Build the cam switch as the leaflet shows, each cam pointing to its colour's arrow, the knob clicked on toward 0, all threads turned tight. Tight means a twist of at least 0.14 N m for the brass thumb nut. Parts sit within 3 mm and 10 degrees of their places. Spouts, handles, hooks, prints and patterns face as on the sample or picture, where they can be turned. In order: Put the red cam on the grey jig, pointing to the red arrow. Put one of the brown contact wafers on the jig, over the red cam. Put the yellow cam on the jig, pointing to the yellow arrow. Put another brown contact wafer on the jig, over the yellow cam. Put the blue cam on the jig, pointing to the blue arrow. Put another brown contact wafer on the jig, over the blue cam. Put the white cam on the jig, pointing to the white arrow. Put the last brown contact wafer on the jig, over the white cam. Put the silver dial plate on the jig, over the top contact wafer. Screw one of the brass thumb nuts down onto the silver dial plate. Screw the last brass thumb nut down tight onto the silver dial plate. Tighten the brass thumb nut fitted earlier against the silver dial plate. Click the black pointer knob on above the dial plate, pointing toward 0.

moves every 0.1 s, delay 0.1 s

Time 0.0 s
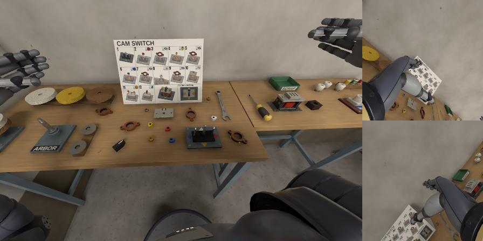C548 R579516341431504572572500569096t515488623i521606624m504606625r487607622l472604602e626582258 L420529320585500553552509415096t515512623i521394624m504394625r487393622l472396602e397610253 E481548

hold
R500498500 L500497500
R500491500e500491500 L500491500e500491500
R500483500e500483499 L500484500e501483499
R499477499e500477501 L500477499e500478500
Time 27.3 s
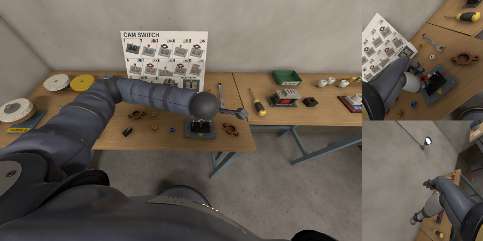C556 R624514283480504598598500520096t515488623i521606624m504606625r487607622l472604602e619580188 L522607331500600501478501403012t515466624i521440626m504438625r487444621l472442609e441571333 E514556

L500508500
L500513500
L499518500
L499522500
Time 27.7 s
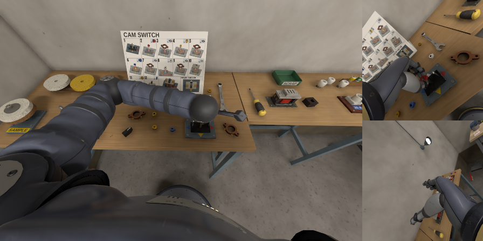C556 R624514283480504598598500520096t515488623i521606624m504606625r487607622l472604602e619580188 L522611331500600501478501403012t515466624i521440626m504438625r487444621l472442609e441572333 E514556

L500523500
L500520500t501489496i500507497e499506497
L500516500t501490497i500506497
L500510500
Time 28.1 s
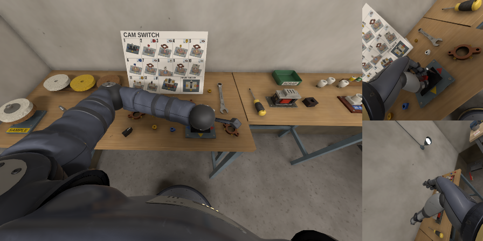C556 R624514283480504598598500520096t515488623i521606624m504606625r487607622l472604602e619580188 L522620330499600501478501403012t515466624i521440625m504438625r487444621l472442609e440577331 E514556

L500506499i499505498
hold
hold
hold
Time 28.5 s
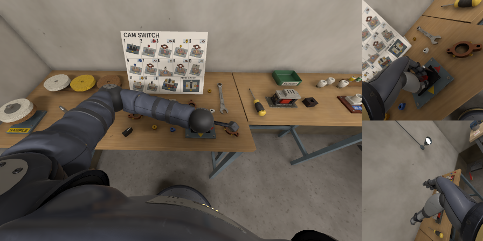C556 R624514283480504598598500520096t515488623i521606624m504606625r487607622l472604602e619580188 L522623331500600501478501402012t515467624i521440625m504438625r487444621l472442609e440578331 E514556

L500500500t501495499i500503499m500502499
L500501500t500501500i501500500m500501500
Lt500501500i500498500m500499500r500498500l500498500
Lt500503500i500497500m500497500r500497500l500497500
Lt500504500i500496500m500496500r500495500l500495500
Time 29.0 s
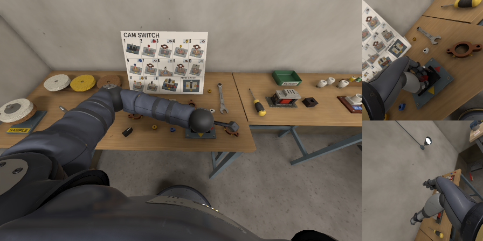C556 R624514283480504598598500520096t515488623i521606624m504606625r487607622l472604602e619580188 L522623331500600501478501403015t515468624i522439625m504437625r487443621l472441609e440578331 E514556

Lt500508500i500494500m500494500r500490500l500491500
Lt500509500m500496500r500490500l500491500
Lt500509501l500492500
L499499500t500507501i500498501
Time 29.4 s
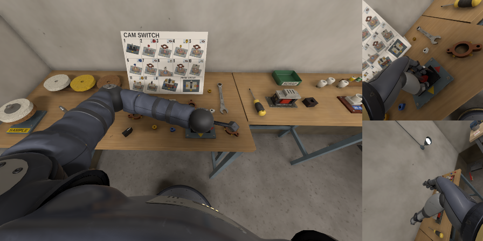C556 R624514283480504598598500520096t515488623i521606624m504606625r487607622l472604602e619580188 L522624331500600501478501403026t515473624i521433625m504431625r487434621l472432609e440578331 E514556

L499492500r500499500l500498500
L500482500t500501500
L501468500t500497500
L500458500t500501500i500495500m500495500r500495500l500495500e505479508
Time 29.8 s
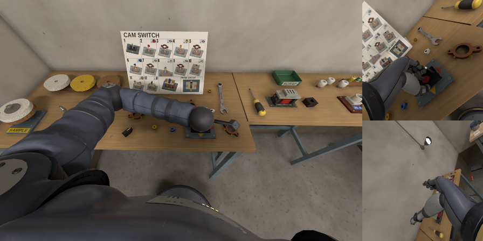C556 R624514283480504598598500520096t515488623i521606624m504606625r487607622l472604602e619580188 L522621330500600501478501403034t515479625i521431626m504431625r487431621l472428609e440577331 E514556

L499458502500503501500t500510500i500487500m500487500r500486500l500488500e502476508
L498464506500508501500t500516500i500483500m500483500r500484501l500483499e494478506
L495473517500517500500r500487500
L492481528499526500500r500494500
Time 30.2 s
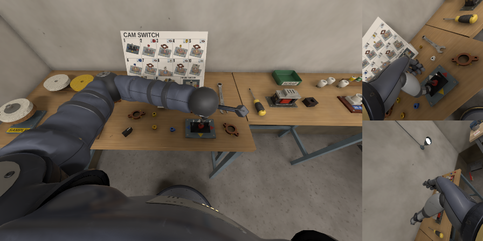C556 R624514283480504598598500520096t515488623i521606624m504606625r487607622l472604602e619580188 L522603332499600501472501404053t515487625i521419626m504419625r487418622l472416610e440567334 E514556

L489490536499532500500
L487499540499535500500
L487507542499535500500
L489513541500535499500
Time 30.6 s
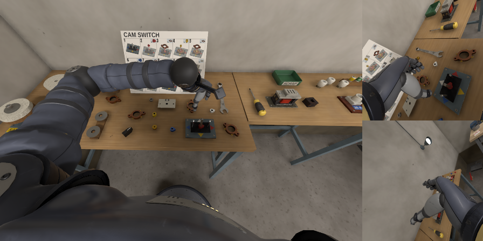C556 R624514283480504598598500520096t515488623i521606624m504606625r487607622l472604602e619580188 L518598345498600500433499425066t515494624i521413626m504413625r487412622l472410609e422562332 E514556

L490521536500535499500
L490528531500534499500
L493532523500532499500
L496532514500528499500
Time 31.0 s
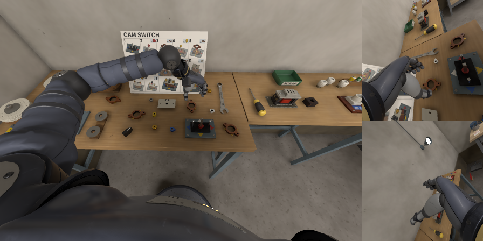C556 R624514283480504598598500520096t515488623i521606624m504606625r487607622l472604602e619580188 L513606361499600500405499468066t515494624i521413626m504413625r487412622l472410609e415565329 E514556

L498525506500519499500
L500517502500510500500e505505500
L500509500501504500500
hold
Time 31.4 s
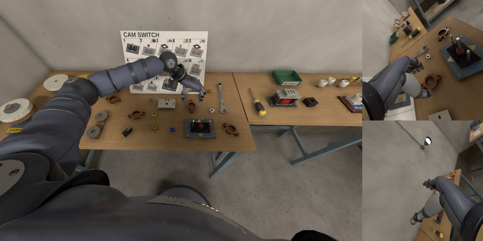C556 R624514283480504598598500520096t515488623i521606624m504606625r487607622l472604602e619580188 L513617365500600499400500498066t515494624i521413626m504413625r487412622l472410609e419570329 E514556

hold
hold
hold
L499503500
L499507499
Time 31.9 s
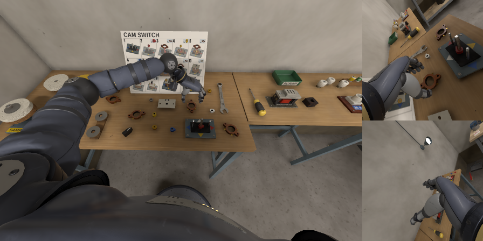C556 R624514283480504598598500520096t515488623i521606624m504606625r487607622l472604602e619580188 L513618365500600500400500498066t515494624i521413626m504413625r487412622l472410609e419570329 E514556

L499513499
L500517500
L500517500
L500515500t500496500i500503500m500504500r500504500l500506501
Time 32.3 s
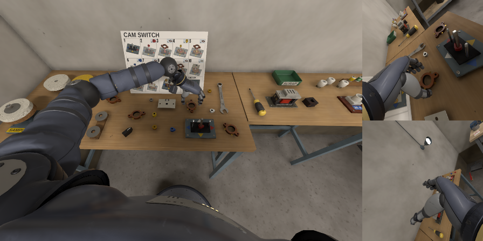C556 R624514283480504598598500520096t515488623i521606624m504606625r487607622l472604602e619580188 L512623365500600500400500498066t515494624i521413626m504413625r487412622l472410609e419572329 E514556

L500511500t500488500i500510500m500512500r500512500l500513501
L500507499i500511500m500512500r500512500
Lt500491500i500505500m500505500r500505500l500504500
Lt500497500i500505500r500503500l500502500
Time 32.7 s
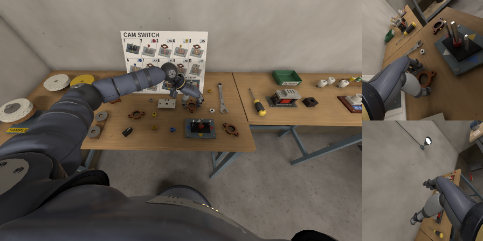C556 R624514283480504598598500520096t515488623i521606624m504606625r487607622l472604602e619580188 L512627365500600500400500498050t515486625i521420626m504423625r487422622l472421610e420575328 E514556

Lt501496499i499502499m500502499r500504500l500504500
Lt501490499i499505499m500505499
Lt502484498i499507499m500506499
Lt501484498
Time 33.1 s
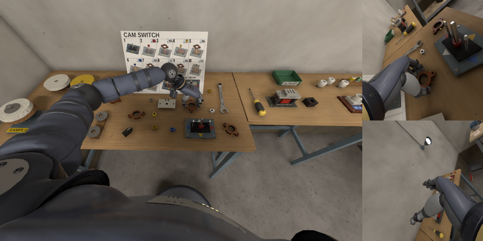C556 R624514283480504598598500520096t515488623i521606624m504606625r487607622l472604602e619580188 L512627365500600500400500498047t515485624i521423625m504424625r487427622l472425610e420575328 E514556

Lt501482497i500508499m501508499r500504500l501503500
Li500509499
hold
Lt500482497
L500501500
L500494500t500484497i500507499
L500486500499502501500t500485498
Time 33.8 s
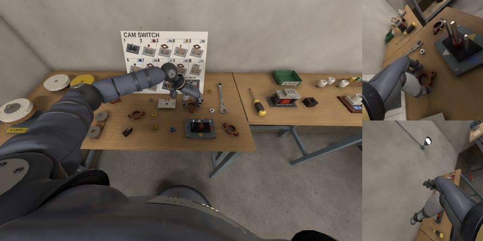C556 R624514283480504598598500520096t515488623i521606624m504606625r487607622l472604602e619580188 L512627365500600500400500498044t515484624i521425625m504425626r487429622l473429610e420575328 E514556

L500479499500507500500t500486498i500506499m500507498
L500475497500513500500t500487498
L501471495500521500500t499488498i500505499
L502468492500528500500m500506498
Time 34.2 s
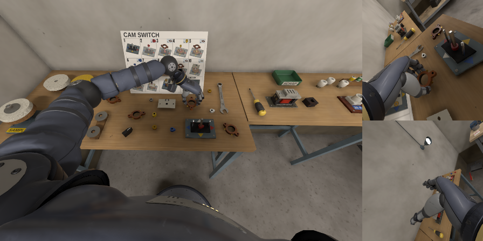C556 R624514283480504598598500520096t515488623i521606624m504606625r487607622l472604602e619580188 L512619364500600500400500509044t515484624i521425625m504425626r487429622l473429610e420572329 E514556

L504467487500532500500m500506499e520483510
L505469482499533500500t500486498
L506473476499533500500t500484498i499506500
L506478472500533500500i499506499
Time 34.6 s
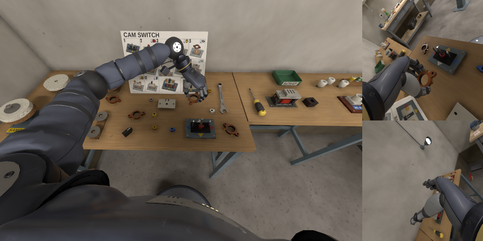C556 R624514283480504598598500520096t515488623i521606624m504606625r487607622l472604602e619580188 L514606359500600500414500552045t515485624i522425625m504425626r487429622l473429610e428565333 E514556

L507483469500534500500t500486498
L508488466500534500500t500488498i500505499
L509495465500533500500t500489498e525495503
L509501466500532501500e526496502
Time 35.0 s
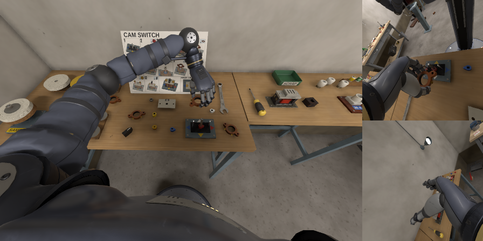C556 R624514283480504598598500520096t515488623i521606624m504606625r487607622l472604602e619580188 L517598345501600500451500587045t515484624i521425625m504424626r487429622l473429610e439563335 E514556

L507509470500530501500t500488498
L506515476500527500500t500486498
L503516486499519500500i500506499e514505498
L501513495499510500500t500485498e508498500
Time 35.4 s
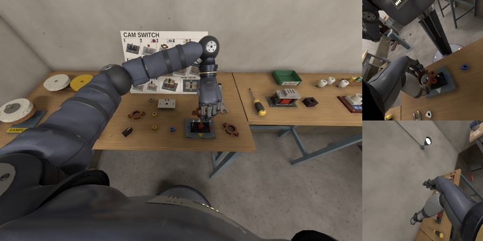C556 R624514283480504598598500520096t515488623i521606624m504606625r487607622l472604602e619580188 L520601333501600500494500600045t515485624i521425625m504425626r487429622l473429610e448563335 E514556

L499508499500504500500
hold
L500500500t500486498m501507498
hold
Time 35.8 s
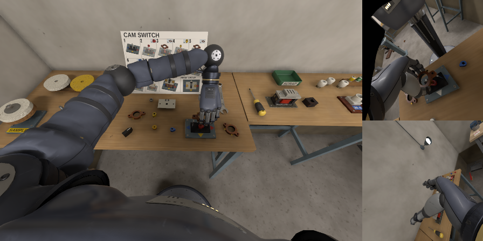C556 R624514283480504598598500520096t515488623i521606624m504606625r487607622l472604602e619580188 L520605331500600500504500600044t515484624i522425625m504425626r487429622l473429610e450563335 E514556

hold
hold
L500502499
L500506499500499499500
L500510500
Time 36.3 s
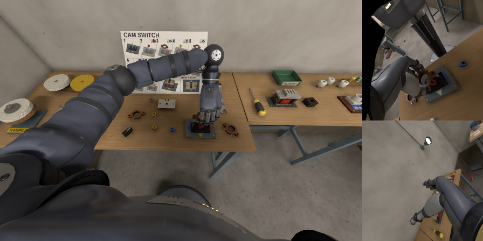C556 R624514283480504598598500520096t515488623i521606624m504606625r487607622l472604602e619580188 L520605331501600500504500600044t515485624i522425625m504425626r487429622l473429610e451563335 E514556

L499512500
L500511500
L500508500
L500504500
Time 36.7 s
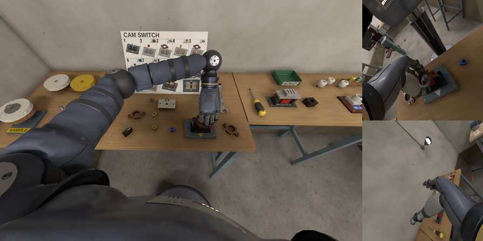C556 R624514283480504598598500520096t515488623i521606624m504606625r487607622l472604602e619580188 L520610331501600500503500600044t515485624i522425625m504425626r487429622l473429610e450566334 E514556

hold
hold
L499504500
L500509500
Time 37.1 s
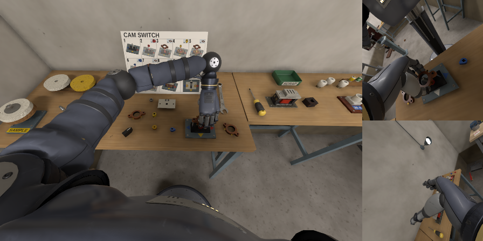C556 R624514283480504598598500520096t515488623i521606624m504606625r487607622l472604602e619580188 L520611331501600500503500600044t515485624i522425625m504425626r487429622l473429610e450567334 E514556

L500515500
L500520500
L500521500
L500519500
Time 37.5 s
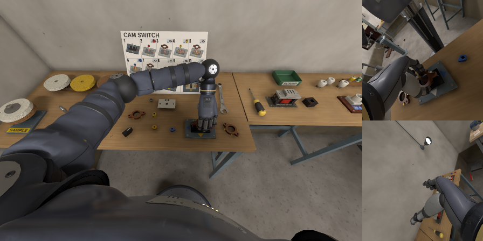C556 R624514283480504598598500520096t515488623i521606624m504606625r487607622l472604602e619580188 L520618331501600500503500600044t515484624i522425625m504425626r487429622l473429610e450570333 E514556

L500513499
L500507500
hold
hold
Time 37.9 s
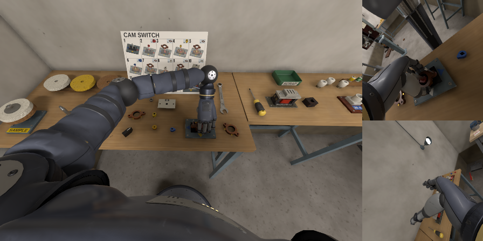C556 R624514283480504598598500520096t515488623i521606624m504606625r487607622l472604602e619580188 L520623331501600500503500600044t515484624i522425625m504425626r487429622l473429610e450573333 E514556

hold
L500501500t500493500i500503500m500504499
Lt499500500i500501500m500501500r500501500
Lt500501500i500498500m500498500r500498500l500498500
Lt500502500i500497500m500497500r500496500l500497500
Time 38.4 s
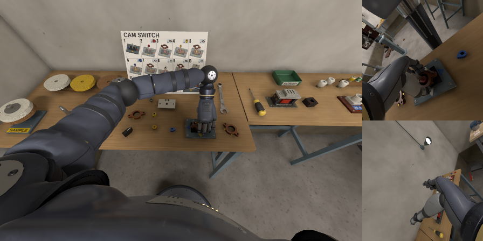C556 R624514283480504598598500520096t515488623i521606624m504606625r487607622l472604602e619580188 L520623331501600500503500600046t515486624i522425625m504425626r487430622l473429610e450573333 E514556

Lt500503500i500496500m500496500r500495500l500495500
Lt500507500i500492500m500492500r500487500l500488500
Lt500504500r500488500l500488500
Li499496500l500491499
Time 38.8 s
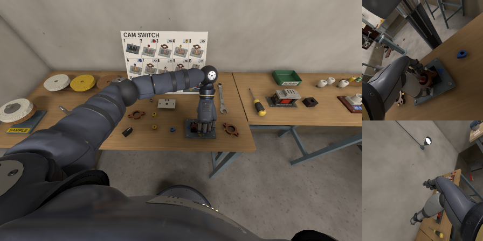C556 R624514283480504598598500520096t515488623i521606624m504606625r487607622l472604602e619580188 L520624331501600500503500600055t515490624i522419626m504419626r487423622l473421610e450573332 E514556

L499499500
L500491500
L500481500e498490503
L500467500e498482505
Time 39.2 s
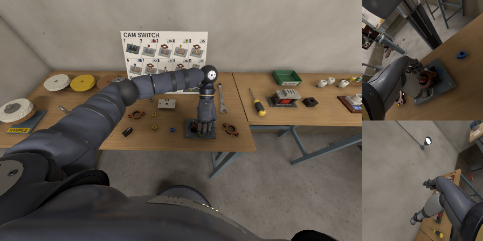C556 R624514283480504598598500520096t515488623i521606624m504606625r487607622l472604602e619580188 L520622331501600500503500600061t515492624i521415625m504415626r487414622l473413609e450572333 E514556

L499458500t500494500i500504500m500505500r501504500l500505500e497480505
L495457501502502499500i500510500m500511500r501511500l500506500e494479505
L488462503505504497500t500494500i500505500m500506500l500505500e487480505
L476471506513507494500t500496500i500505500m500506499r500505499l500505500e469483503
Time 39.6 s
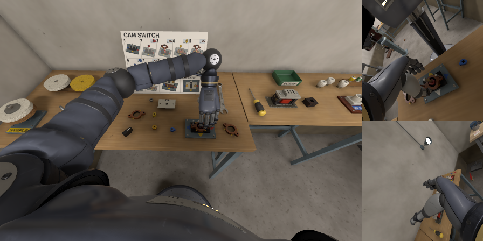C556 R624514283480504598598500520096t515488623i521606624m504606625r487607622l472604602e619580188 L520606331502600501504499600052t515487624i521420626m504420626r488419622l473417609e449564335 E514556

L463482509522510491500t500496500i500503500r500502499l500505500e452485500
L454490511528512489500t500496500e440486495
L450496513529512490500t500498500
L446502516524513494500t501492499i500505499m500502500
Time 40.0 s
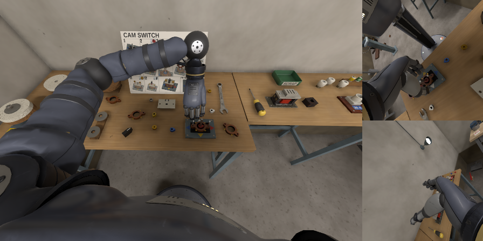C556 R624514283480504598598500520096t515488623i521606624m504606625r487607622l472604602e619580188 L506597336517594529515468594042t515483624i521425626m504426625r488425621l473423609e430557335 E514556

L443506519516514500500t500499500i500501500m500500501
L444511521501514509500i500499500m500499500
L448515522487514516500e484491493
L457520521478514519500e505483504
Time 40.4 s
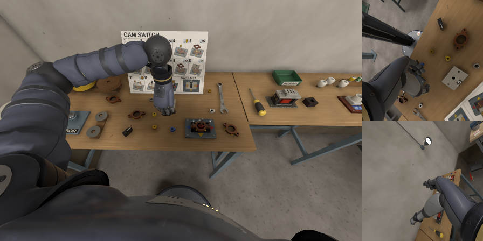C556 R624514283480504598598500520096t515488623i521606624m504606625r487607622l472604602e619580188 L482598345526585545533448579038t515480624i521427625m504426625r488425621l473423609e407556327 E514556

L466525518474512520500e519481511
L477529513477510517500e526488513
L485529509482509512500e527494512
L493524505489507507500e522495509
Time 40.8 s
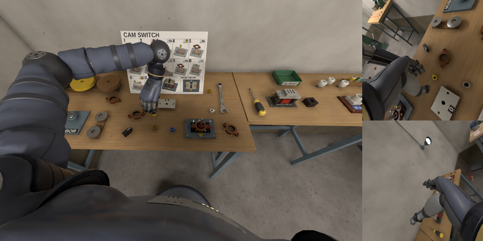C556 R624514283480504598598500520096t515488623i521606624m504606625r487607622l472604602e619580188 L466610351507599510557488581040t515481624i521426625m504425625r488425621l473423609e411550330 E514556

L498517502496504503500e514493506
L500509500
L500502500500500501500
hold
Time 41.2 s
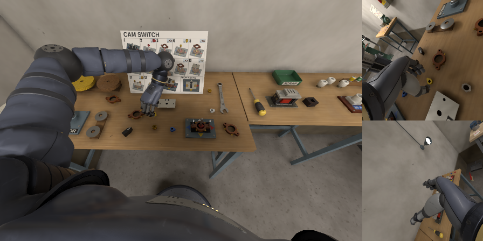C556 R624514283480504598598500520096t515488623i521606624m504606625r487607622l472604602e619580188 L464617352500600500563500578040t515481624i521426625m504425625r488425621l473423609e418548332 E514556

hold
hold
L500504500
L500508500
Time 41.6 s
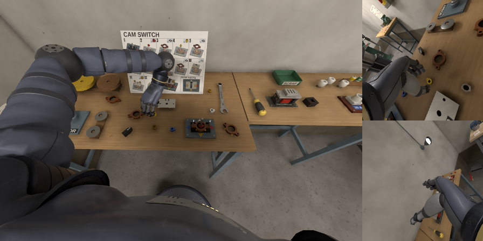C556 R624514283480504598598500520096t515488623i521606624m504606625r487607622l472604602e619580188 L464617352500600500563500578040t515481624i521426625m504425625r488425621l473423609e418548332 E514556

L500512500
L499516500
L499517500
L500515500t500496500i500504500m500504500r500503500l500505500
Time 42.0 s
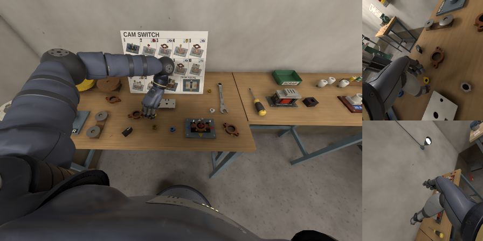C556 R624514283480504598598500520096t515488623i521606624m504606625r487607622l472604602e619580188 L463622352500600500563500578040t515481624i521426625m504425625r488425621l473423609e419550333 E514556

L500510500t500488500i500512500m500511500r500511500l500512500
L500506500t500488500i500512500m500511500r500511500l500512500
L500503500t500488500i500512500m500512500r500511500l500511500
Lt500496499i500502500m500500499r500505500l500504500
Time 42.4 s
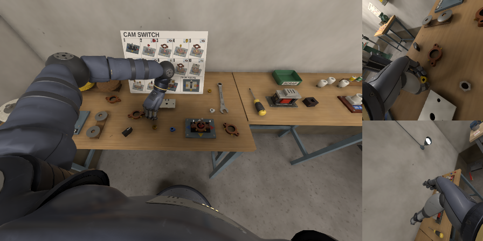C556 R624514283480504598598500520096t515488623i521606624m504606625r487607622l472604602e619580188 L464627352500600500563500578022t515473625i521436626m504434625r488434621l472434609e420553333 E514556

Lt500490496i500502498m500501498
Lt501484494i500504497m500502498
Lm500505498
Li500505498m500507498r500501500l500501500
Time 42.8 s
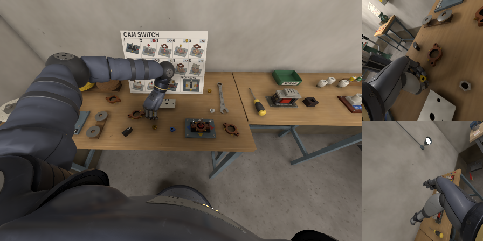C556 R624514283480504598598500520096t515488623i521606624m504606625r487607622l472604602e619580188 L464627352500600500563500578016t516468623i521440624m504434625r488439621l472438609e420553333 E514556

Lt500488497
Lt499488497
Li499505499m501507498
hold
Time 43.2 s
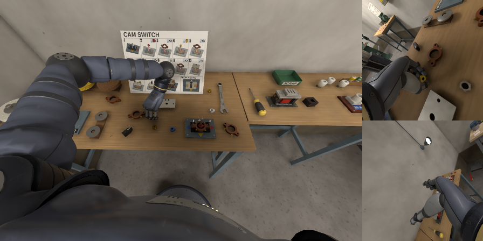C556 R624514283480504598598500520096t515488623i521606624m504606625r487607622l472604602e619580188 L464627352500600500563500578015t516468624i521441624m503434625r488440621l472439609e420553333 E514556

L499500500
L499494500
L500485499
L503472499500498500500t499493498i500503499r500501500e496484499
